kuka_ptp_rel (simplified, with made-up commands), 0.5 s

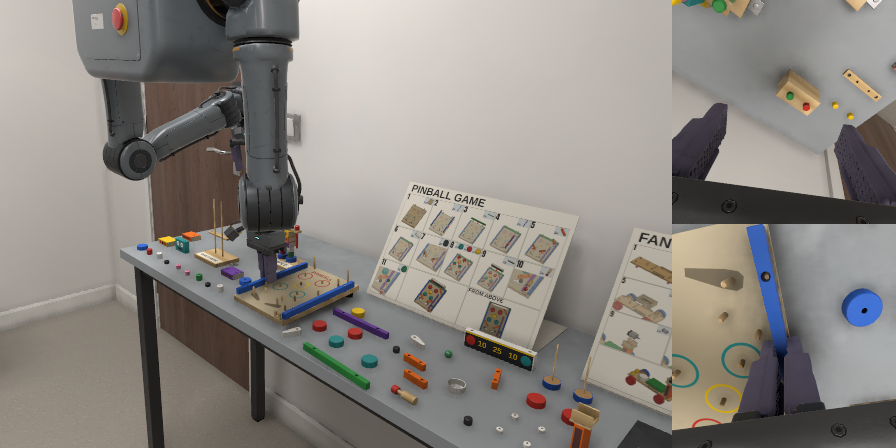R joints -2 6 -57 89 12 -81 45, 270 32 38, 7 0 -100, 0 100 0, 9. L joints -3 4 4 120 4 -104 19, 434 302 251, 22 7 -97, -43 90 -3, 94. Torso joints 616. Base. Camera -486 -938 536, 68 67 -28, 71 -71 3

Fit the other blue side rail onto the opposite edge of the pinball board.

R: PTP_REL {A1 0.03, A2 -0.04, A3 0.02, A4 -0.12, A5 -0.02, A6 0.09, A7 -0.02}
R: GRIP(23.8)
